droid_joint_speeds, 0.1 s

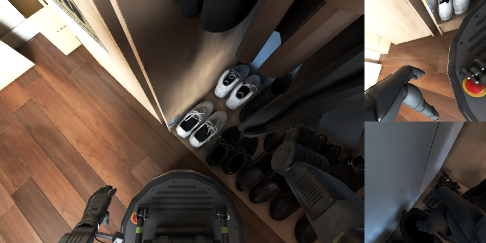R joints 55 13 26 60 -36 -75 106, 583 -575 221, 32 -13 -94, -54 -84 -7, 47, tips 15 16 125, 21 78 125, 4 78 125, -12 79 122, -27 81 109. L joints -40 9 6 124 0 -33 5, 133 289 179, -28 13 -95, -96 1 28, 96, tips 15 12 123, 21 -106 124, 4 -106 125, -13 -107 122, -28 -104 102. Torso joints 7. Base. Head 0 46. Camera 313 -1 870, 23 0 -97, 0 -100 0

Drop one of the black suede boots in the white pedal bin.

[0.00, 0.01, -0.01, -0.14, -0.01, 0.11, 0.08, 0.51, 0.000, 0.000, 0.000, 0.000, 0.000, 0.000, 0.000, 0.000, 0.000, 0.000, 0.000, 0.000, 0.000, 0.000, 0.000, 0.00, 0.00, 0.00, 0.00, 0.00, 0.00, 0.00, 0.00, 0.000, 0.000, 0.000, 0.000, 0.000, 0.000, 0.000, 0.000, 0.000, 0.000, 0.000, 0.000, 0.000, 0.000, 0.000, 0.000, 0.000, 0.000, 0.00, 0.00, 0.00]
